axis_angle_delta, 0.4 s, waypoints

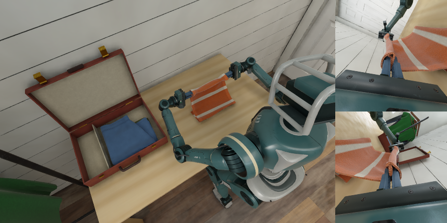R 519 -130 138, 2 99 -11, 22 10 97, 6. L 523 105 139, 0 -99 -11, -22 11 -97, 6. Base. Camera -37 514 1006, 51 -20 -84, -49 -87 -9

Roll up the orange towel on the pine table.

right position: 0.0 0.0 4.4; rotation: -0.07 -0.99 -0.08 0.3; gripper: 0.4
left position: 0.0 0.0 4.4; rotation: 0.23 -0.97 0.00 0.2; gripper: 0.4
base: 0.1 0.0 0.0
